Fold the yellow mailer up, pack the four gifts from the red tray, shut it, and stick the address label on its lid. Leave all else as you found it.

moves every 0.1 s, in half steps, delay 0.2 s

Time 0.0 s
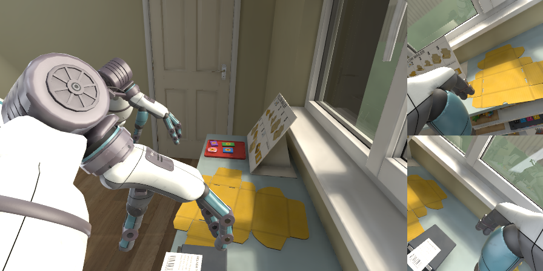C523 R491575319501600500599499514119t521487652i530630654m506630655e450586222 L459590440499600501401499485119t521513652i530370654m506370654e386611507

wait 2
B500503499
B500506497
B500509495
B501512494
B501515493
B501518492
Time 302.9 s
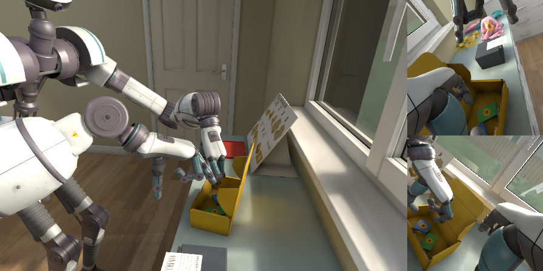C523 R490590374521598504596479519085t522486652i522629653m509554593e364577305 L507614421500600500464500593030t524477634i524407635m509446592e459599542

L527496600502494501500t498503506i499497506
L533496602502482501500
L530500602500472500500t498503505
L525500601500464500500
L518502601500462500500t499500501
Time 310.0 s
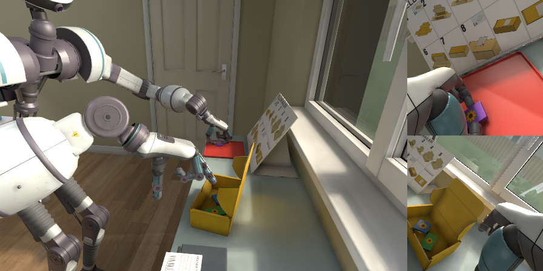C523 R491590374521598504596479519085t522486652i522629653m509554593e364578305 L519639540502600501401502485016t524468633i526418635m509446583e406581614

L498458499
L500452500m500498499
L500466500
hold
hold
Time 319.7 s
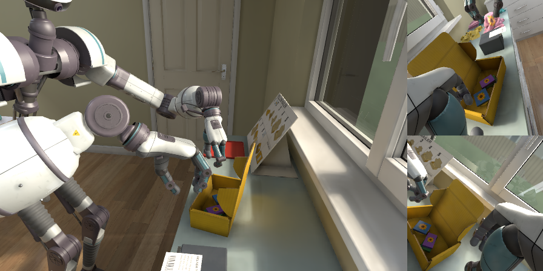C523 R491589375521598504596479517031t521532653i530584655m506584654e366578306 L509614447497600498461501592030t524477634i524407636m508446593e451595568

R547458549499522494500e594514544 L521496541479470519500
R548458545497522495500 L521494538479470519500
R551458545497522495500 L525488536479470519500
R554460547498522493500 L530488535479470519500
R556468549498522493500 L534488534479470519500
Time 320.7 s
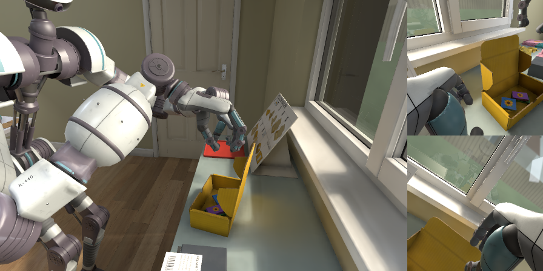C523 R517570399530595494593469481031t521532653i530584655m506584654e410585332 L521610463476586455419507558030t524477634i524407636m508446593e436600580

R532504537498512496500 L527512458479470519500
R513500516 L525512454482472516500
L514510465490482510500
hold
L501500498498498499500
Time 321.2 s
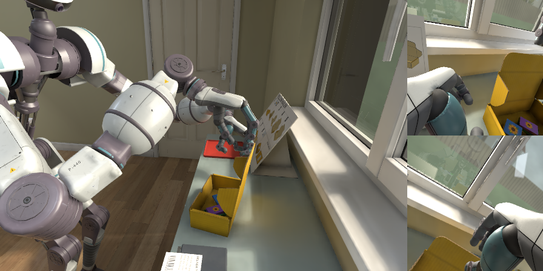C523 R527571409532594489589466469031t521532653i530584655m506584654e422584344 L529611455476572435406500535030t524477634i524407636m508446593e435608572

hold
R502500501
hold
hold
R501498496 L500498497
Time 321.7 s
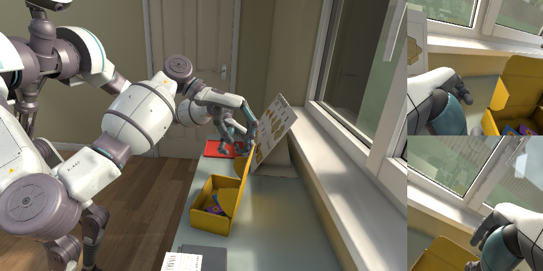C523 R527571409532594489589466469031t521532653i530584655m506584654e422584344 L529612453478571433405500531030t524477634i524407636m508446593e434610570

hold
hold
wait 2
Lt500505506i500491503m500498506
Lt500522514i500474504m498484528
Lt500543513i503454502m497443546
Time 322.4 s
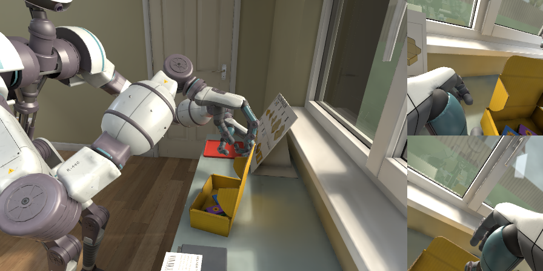C523 R527570409532594489589466469031t521532653i530584655m506584654e422584344 L529612452478571433405500531030t524477634i524407636m508446593e434610570

Lt496556496i505446493m497412535
Lt496546484i505464492m499418512
Lt495526483i504479491
Lt501509491m501479493
Lt501503496m501489495
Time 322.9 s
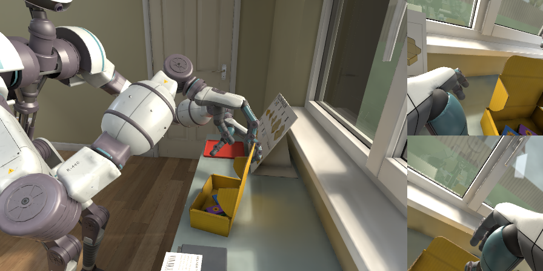C523 R527570409532594489589466469031t521532653i530584655m506584654e422584344 L529612452478571433405500531119t521535641i528348635m505364641e434610570

Lt502501498m500493496
hold
L495506493t500497501i500502503m500503503
L487520479502498501500t500494504i500505505m500505505
L480532465
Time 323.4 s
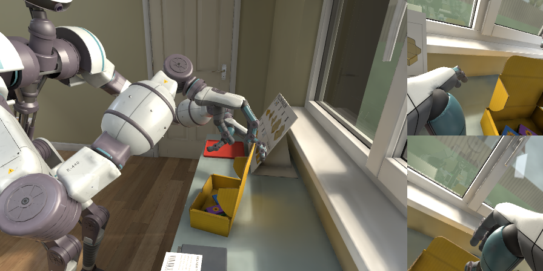C523 R527570409532594489589466469031t521532653i530584655m506584654e422584344 L529612452478571433405500531119t521545630i530341630m506340632e434610570

L476538460500498500500t500495506i500505505m500504504
L477542458t500498502i500502501m500501500
L478552451t500501499i500500501m500501500
L479558447t500499502i500503502m500503503
L481556451t500494506i500506506m500507507e489524470
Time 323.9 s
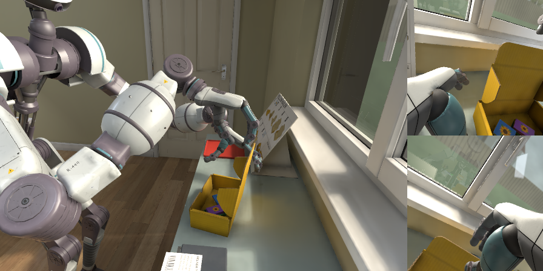C523 R527570409532594489589466469031t521532653i530584655m506584654e422584344 L525619444478571433405499530119t521538636i530346637m506346638e432614565

L486542463t500490508i500510508m500510509
L492522481t500489507i500511508m500511508
Li500506504m500505504
L500500500t500505498i500503502m500501501
Lt500502498i500504501m500502499
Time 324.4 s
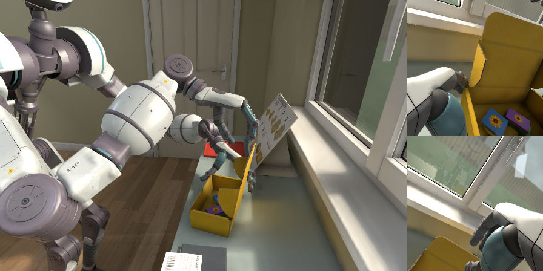C523 R527570409532594489589466469031t521532653i530584655m506584654e422584344 L521631434478571433405499530119t521530643i530356644m506356646e429620559

Lt500493502i500510503m500505500
Lt501484507i499513504m500507501
Lt501486506
Lt501485505i500511505m500508504
Lt500487503i500509504
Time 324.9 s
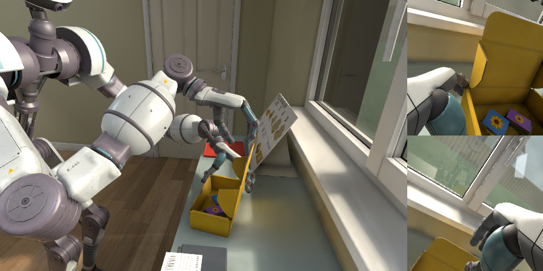C523 R527570409532594489589466469031t521532653i530584655m506584654e422584344 L521631434479571433405500530119t521522646i530366648m506362647e429620559

Lt500487503i500511505m500507504
Lt500487503i499513505m500507503
Lt500487503i499513505m500506503
Lt501478505i499521506m500513502
hold
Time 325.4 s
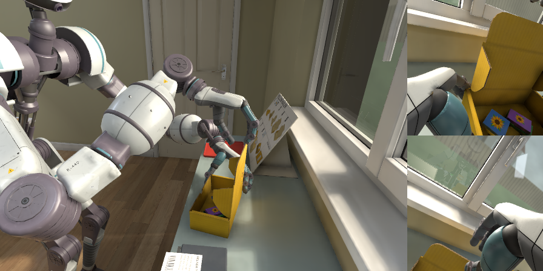C523 R527570409532594489589466469031t521532653i530584655m506584654e422584344 L521630434479571432405500530119t521512650i530372652m506372653e429620559

hold
Lt501476505i498519504m500506501
Lm500505501
hold
hold
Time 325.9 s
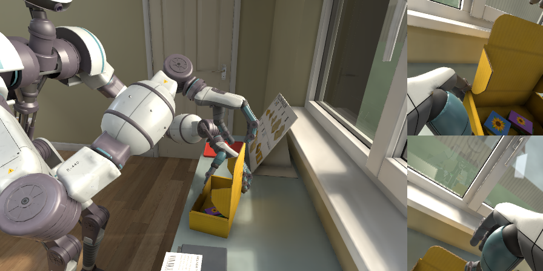C523 R527570409532594489589466469031t521532653i530584655m506584654e422584344 L521630434479571432405501530117t521514651i531373654m506379655e429620559

R499508492500498500500
R500518484500494500500
R501532486500494500500
R504542493 Lt502475504i498518504
R504550498
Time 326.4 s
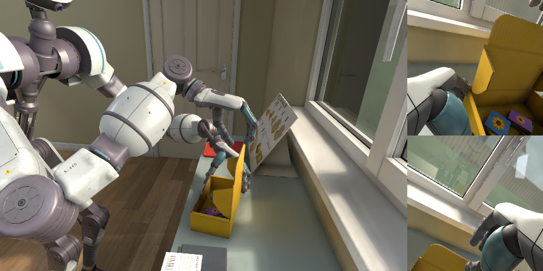C523 R526572407533594489589466471031t521532653i530584655m506584654e420585342 L521630434479571432405501530118t521514651i531373654m506379655e429620559

R504546498
R503530500
hold
R501502498
Rt500501500i500497499m500499500
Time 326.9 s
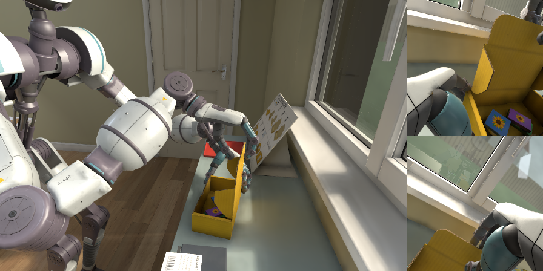C523 R527582406533594490590466472031t521532653i530584655m506584654e415590341 L521630434479571432405501530118t522513651i531371654m506378655e429620559

Rt500505500i500494499m500496500
Ri500495500
Ri500496500m500496500
Rt500503500i500496500m500496500 Lt500477504i497519504m501507500
Rt500503500i500495500m500496500
Rt500504500m500496500
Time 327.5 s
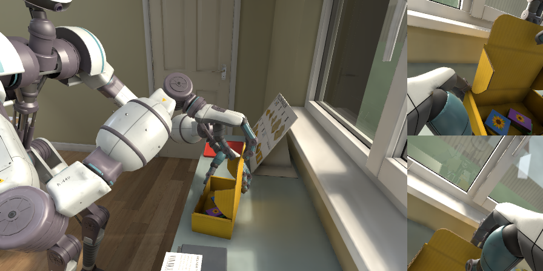C523 R527582406533594490590466472022t522536653i530578654m506580654e415590341 L521630434479571432405501530118t522513651i531371654m506378655e429620559

Rt500504500i500496500m500496500
Rt500504500i500495500m500496500
Rt500504500i500495500m500496500
Rt500504500i500495500m500495500
Rt500504500i500495500m500495500
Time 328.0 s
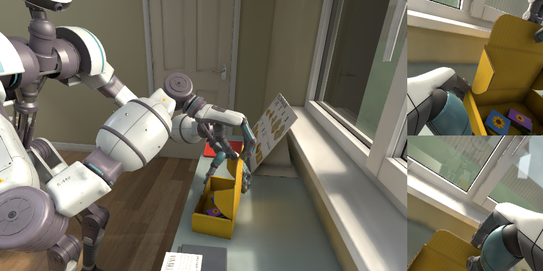C523 R527582406533594490590466472011t522542653i530572655m506574654e415590341 L521630434479571432405501530118t522514651i530372654m506379655e429620559

Rt500504500i500495500m500495500
Rt499504500m500495500
Rt500504498i500497498m500499499 Li498517504
Rt501512496i499492496m500498498
Rt502519492i499488494m500495496
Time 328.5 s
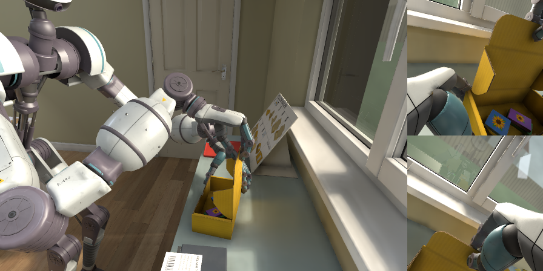C523 R527582406533594490590466472001t522546654i530566655m506568655e415590341 L521630434479571432405501530118t522514651i530372654m506379655e429620559

Rt502520493i499487495
Ri500487495m501494497
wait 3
R502500501
hold
R500500503 Lt499477504m500507501
hold
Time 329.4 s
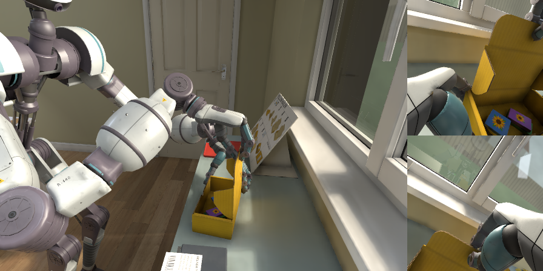C523 R527582406533594490590466472000t522548653i530565654m506567654e415590341 L521630434479571432405501530119t522514651i530371654m506379655e429620559

R502500501
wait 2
R521502494498496496500e499492492
R540504486498492493500
R542506483496494489500
R530508489497498485500
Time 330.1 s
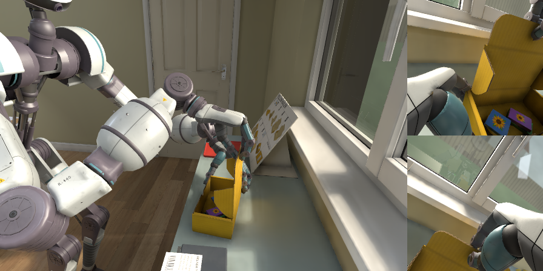C523 R528582406534594490590465473000t522548653i530565654m506567654e416590341 L521630434480571432405501530118t522514651i530371654m506378656e429620559

R514508496497500482500
R498508499495500481500
R487510503494500479500
R483512504494500479500
R482516503494500479500 Lt498477504i499516504
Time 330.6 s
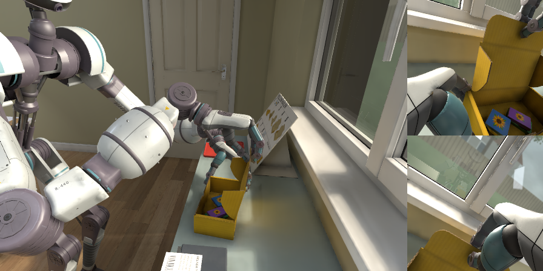C523 R535583404545589488586454476000t522548652i530566655m506568654e413591340 L521630434479571432405501530118t522514651i530372654m506379656e429620559

R481520505494500479500e462524489
R478526505493500476500e456528490
R476532507493500474500t502516494i499484493m500491496e451536493
R476540507491500470500t502517494i499484494m500492497e446544497
R476546507490500468500t501512496i499488496m500494498
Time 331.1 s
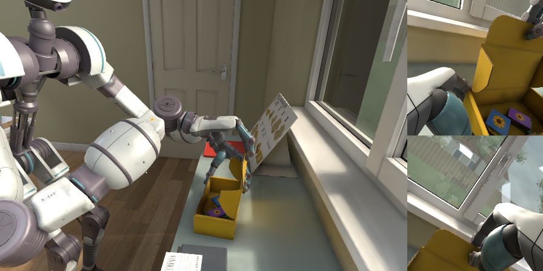C523 R530583405560578484575438479000t522549652i531568655m506569654e405597338 L521630434479571432405501530118t521514651i530371654m506379656e429620559

R476554507490500468500t500503499i499496499m500497499
R478558508491500470500t500497501i499499499m500499499
R481558508492500475500m501499499
R484552507494500482500e461528507
R485548506498500490500e472518506
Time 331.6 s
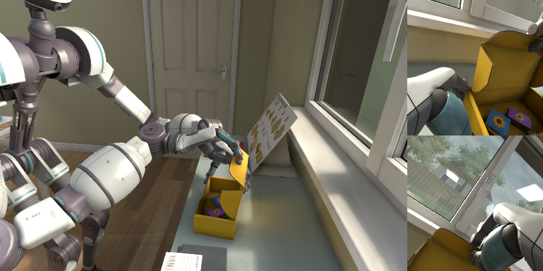C523 R524589407579557479555418485000t521551652i531570656m506571655e391608338 L521630434479571432405500530118t521514651i530371654m506379656e429620559

R485542506t500499499i500498499m500500499e477514502 Lt500477504
R481540508t500497499i500501499m500502499e479512503
R478534508t500494499i499506499m500502498
R485524506t500494500i499503498m500500498
R495514503502500507500i499500498m499497498
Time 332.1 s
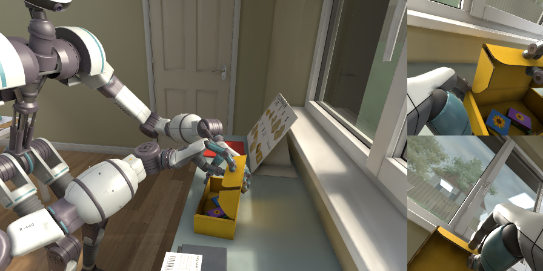C523 R519598408584548477547413487014t521543653i531576656m506578656e383613339 L521630434479571432405500530118t521514651i530372654m506379656e429620559

R495494506504500514500t500495501i499501498m499499498
R487476513507500524500t500494500i499505498m500502498
R482466516509500530500t500491500i500509499m500507498
R480462518509500530500t500497500i500503501m500503499e540480499
R480466518509500530500t500496500i501503501m500504500e543478502
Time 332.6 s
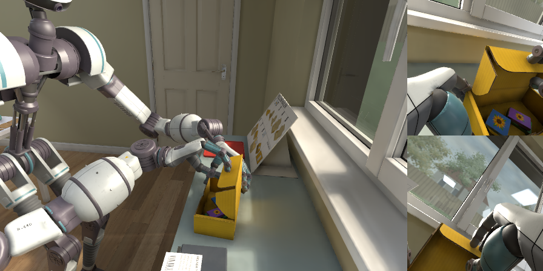C523 R515598410580556478554417485026t521535653i529581653m505582654e383612339 L521630434479571432405500530118t521514651i530372654m506379656e429620559

R478470521509500530500t500495500i500504501m500504501e542482509
R477472522509500530500t500491500i500509500m501508501e543486514
R478472521507500529500t500489500i500512500m500509501e546486517 Lt501477504
R479474519507500529500t500488500i500510500m500510501e549486519
R479474519508500528500t500488500i500510500m500511500e546486523
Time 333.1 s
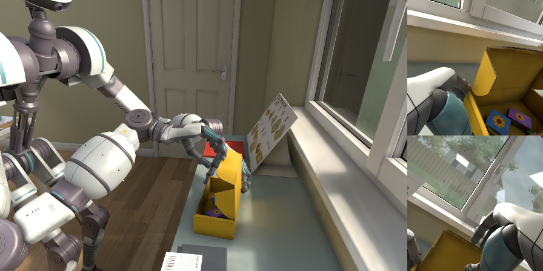C523 R509590415563576483573435480044t521526653i530591654m505591654e393608340 L521630434479571432405500530118t521514651i530372654m506380656e429620559

R487486513505500519500t500493500i500506500m500507500
R496494505
hold
hold
hold
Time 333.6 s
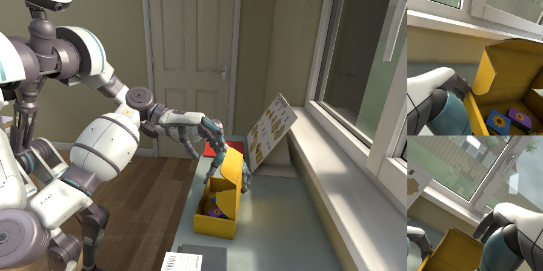C523 R504586419548587487584450477071t521512653i530604654m506604654e401606344 L521630434479571432405501530118t522514651i530372654m506380656e429620559

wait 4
Lt500489502i499508502m500503500
Lt501500500i500501500m500501500
Lt500501500i500499500m500499500
hold
R500502500 Lt499500500i499500500m500499500
R500502500 Lt499500500i499501500m500499500
Lt500503499i499498499m500495500
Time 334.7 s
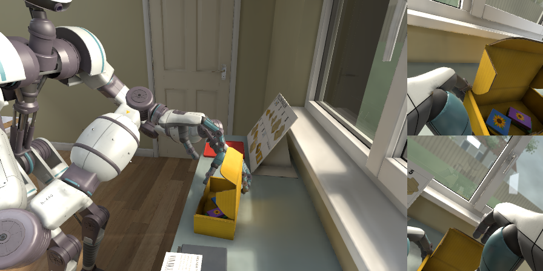C523 R504586419548587487584450477071t521512653i530604654m506604654e402606344 L521630434479571433405500530119t522517651i531368653m506378656e429620559

Lt499505498i500493496m500490498
L500502500t499508496i500490493m500487495
Lt500506495i500488492m500486493
Lt500504496i500494495m500490494
Lt501501498i500499499
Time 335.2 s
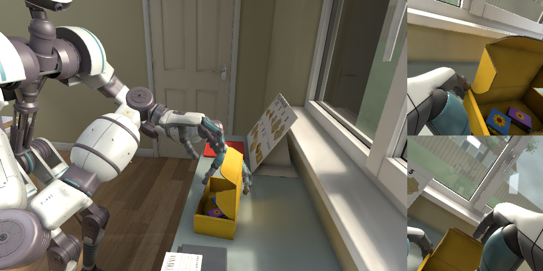C523 R504586419548587487584450477071t521512653i530604654m506604654e401606344 L521631434479571433405500530119t521522649i530363649m506369654e429620559

Lt502502499i500503502
Lt501501500i500502502
Lt502500500
Lt498499500
L497502495500496500500
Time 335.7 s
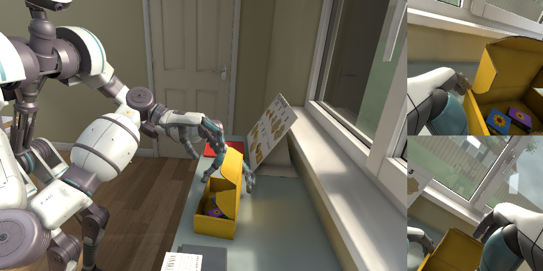C523 R504586419548587487584450477071t521512653i530604654m506604654e401606344 L521630434479571433405500530119t523526645i530359646m506359648e429620559

L490504487500490500500
L487504479500488500500
L489502475500492500500
L495502481
hold
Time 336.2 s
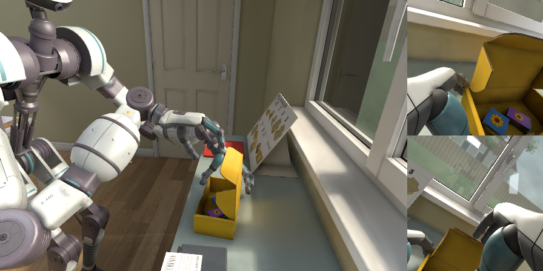C523 R504586419548587487584450477071t521512653i530604654m506604654e401606344 L519631432482571432403500525119t521525645i530359647m506359648e427622556

hold
Lt500501500i500501501m500502501
Li500505503m500505503
Li500505503
Li500505503m500504503
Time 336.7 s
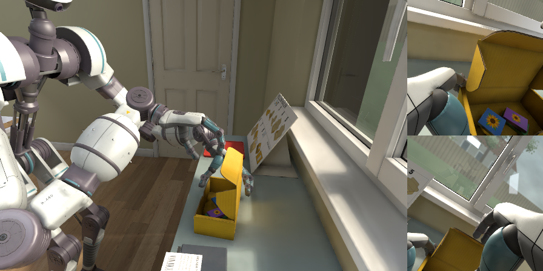C523 R504586419548587487584450477071t521512653i530604654m506604654e401606344 L519631429483571431403500524119t521526645i530359647m506359648e426623554

Li500504503m500504503
Li500505503m500505503
Li500500499m500505503
Lm500506502
Li500498499m500505501
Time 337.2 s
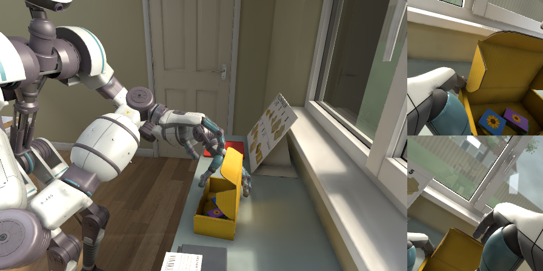C523 R504586419548587487584450477071t521512653i530604654m506604654e401606344 L519631429483571431403500524119t521527645i530364651m506366653e426623554

Lm500505500
Li500499500m500504500
Lm500504500
Li500499499m500505500
hold
Lt500493503i500505502m500501500
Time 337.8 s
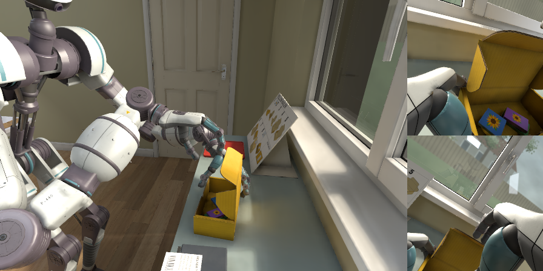C523 R504586419548587487584450477071t521512653i530604654m506604654e401606344 L519631429483571431403500524119t521527645i530363650m506376655e426623554

Lt500483505i499511504m500504500
Lt500475507i499517505m500507501
Lt500478505i499516504m500511500
Lt500484504i500514504m500513500
Lt500481505i500514505m500517499
hold
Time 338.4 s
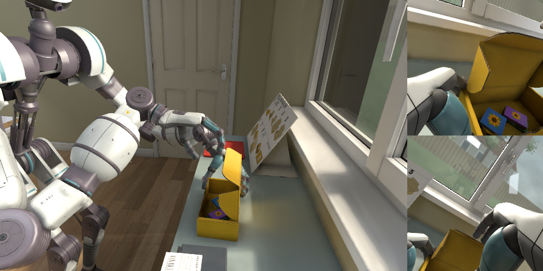C523 R504586419548587487584450477071t521512653i530604654m506604654e401606344 L519631429483571431403500524115t521512650i529375653m506378655e426623554

hold
L500504500m500513500
hold
R508496494502496504500
R522490479503488513500
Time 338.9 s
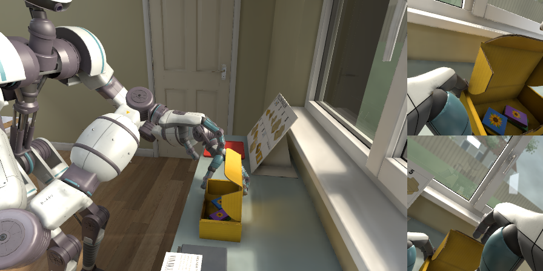C523 R504586419548587487584450477071t521512653i530604654m506604654e401606344 L519631429483571431403500524119t521517650i531369653m506380655e426623555

R532482467503482518500
R535480464505478519500
R550484471505482522500e528454479
R575488479506492531500e560450506
R588502487506498536500t501498500i500502500m500503500e580454529 Lt499478504
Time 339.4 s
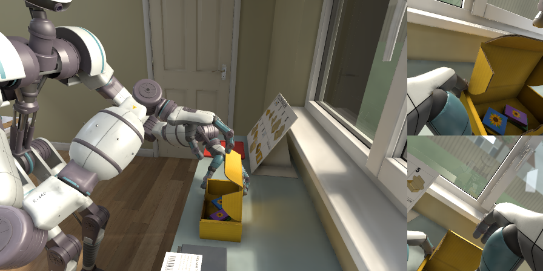C523 R510584413538592494591461487071t521512653i530604654m506604654e403600339 L519631429483571431403500524119t521517650i531370653m506380655e427623555

R583522491506500536500e570464537 Lt501476504i499516502m500512499
R560538493505500532500t500498500 Lt501481502i500513499m500510499
R535542495504500527500 Lt501484501i500511498m500508499
R513544497502500520500t500501500i500498500m500498500 Lt501489500i500507498m500505499
R503534500501500511500 Lt501492498i500506498m500504499
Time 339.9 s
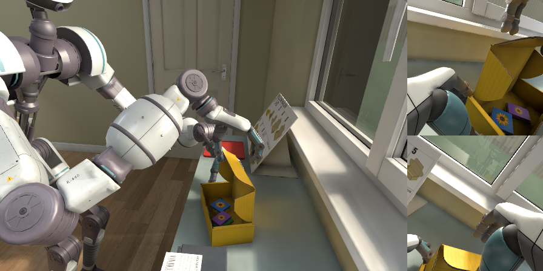C523 R527588411509600499599491488075t521510653i530606654m506606654e419590345 L519631429483571431403500524067t521485656i529396658m506399654e426623554

R498524499501500506500 Lt501492498i500507499m500506500
R497522500500500503500 Lt501485495i500515497m500513499
R483516502500500503500t500501500 Lt502477493i500523495m500523498
R456510506t500502500 Li500520496m500520498
R441504506 Lt501486496i500514497m500514498
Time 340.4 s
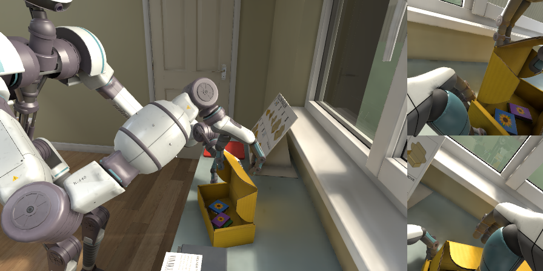C523 R527596411500600500599500489073t521511653i530604654m506605654e420591347 L519631429483571431403500524039t522469653i529409654m506411653e426623554

R445504507t500501500 Lt500495500m500508500
R458506504 Lt500503502i500502501m500504501
R462514505e480508486 Lt499507503i500498502m500502502
R463516504 Lt500503502i500501502m500503501
R463518504 Lt500498500i500504500m500505500
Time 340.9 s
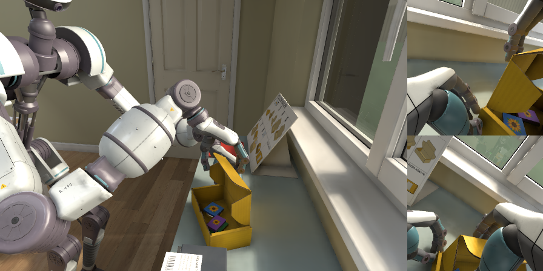C523 R515598412500600500599500489072t522512653i530604654m506605654e414595344 L519631429483571431403500524007t523455650i529426652m506431652e426623554

R465520505 Lt500494499i500506499m500506499
R466524506m500499500 Li500505499m500505500
R480524502500500503500t500501500i500499500 Lt500496499i500504500m500504500
R500522500501500508500t500505500i500496500m500498500 Lt499507503i500493503m500497502
R520518498501500511500t500513500i500492500m500496500 Lt499505503i500496502m500498501
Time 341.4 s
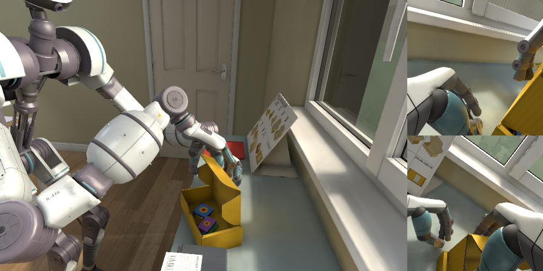C523 R506603413500600500599500489072t522512653i530604654m506605654e408598341 L519631429483571431403500524000t522453650i529431652m506437653e426623554

R527516499501500506500t501523498i500486499m500492499 Lt499502503i500500502m500498502
R523514498500500500500t501524497i500485499m500491499 Lt500496501m500500501
R510508498500500497500t501515497i500488498m500490499 Lt500494500i500505500
Rt499502500i500494500m500491500 Lt500494500i500507500
R498504499t499496501i500498500 Lt500494500
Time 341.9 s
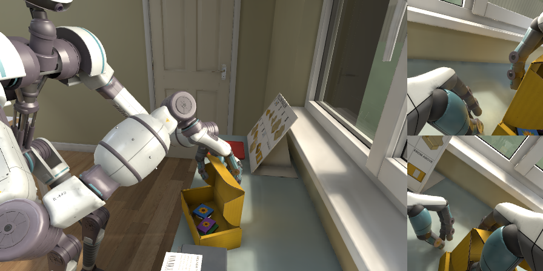C523 R510607413496600500599504489038t523535651i530588654m506599654e409599343 L519631429483571431403500524003t521455653i529429655m506435655e427623554

Rt499493502i500501501 Lt500496499i500503499m500502499
R500504497t499497501m500496500 L500500503t501492497i500505497m500503498
R503500487t500502500m500499500 L500496518t501497498i500500499m500499499
R506496477t501505499i500499500m500501500 L500492531t500499499i500501499
Rt501504499 L501492527t500506501i500496500m500493501
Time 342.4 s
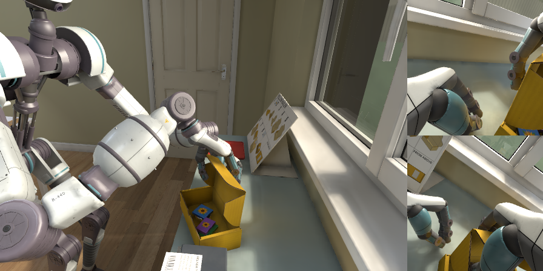C523 R510607413497600500599503489041t522531652i530587654m506597655e409599343 L519631430483571431403500524000t522449653i529434654m506437654e426623555

R504498493i500500499 L500498513t500509501i500492500m500490501
Rt500499500i500501500m500501500 Lt500512501i500488501m500488501
Rt500497500i500503500m500503500 Lt500512500i500488500m500488500
Rt499488500i500509500m500507499 Lt500512500i500489500m500489500
Rt499480501i500512500m500509499 Lt500511500i500489500m500489500
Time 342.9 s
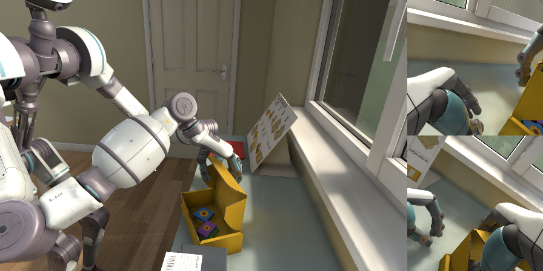C523 R511606410497600500599503489038t522534652i530588654m505599655e408598342 L519630434483571431403500524014t521459653i530424655m506425654e425622558

Rt499474501i500514501m500510500 Lt500508500m500492500
Rt500479501i500513501m500510501 Lt500505500
Ri500512500m500511500
Rt500492501i500512500m500511500
Rt500492501i500512500m500511500
